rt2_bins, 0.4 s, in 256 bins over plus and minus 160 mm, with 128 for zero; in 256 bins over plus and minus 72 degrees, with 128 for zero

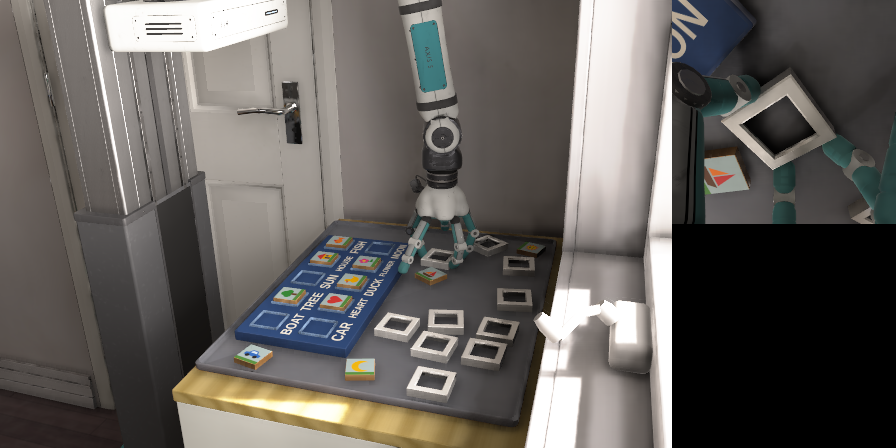R 503 126 24, 0 0 -100, 99 -14 0, 62, tips 0 -39 147, 110 -36 131, 22 32 146, -22 31 146, -109 -35 132. Camera 790 -1118 612, -35 86 -37, 93 36 -6

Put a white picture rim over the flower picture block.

0 127 128 135 128 128 128 179 128 129 129 124 129 131 128 127 128 128 128 128 132 129 132
